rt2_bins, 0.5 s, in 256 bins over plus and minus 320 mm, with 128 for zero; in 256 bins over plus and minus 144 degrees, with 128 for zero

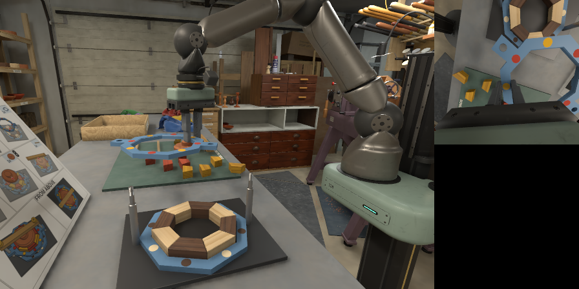R 568 -48 157, 0 -1 -100, 90 43 0, 19. Base. Camera 646 517 293, -24 -93 -27, -97 24 1

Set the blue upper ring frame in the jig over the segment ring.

0 118 172 126 128 128 145 234 128 128 128
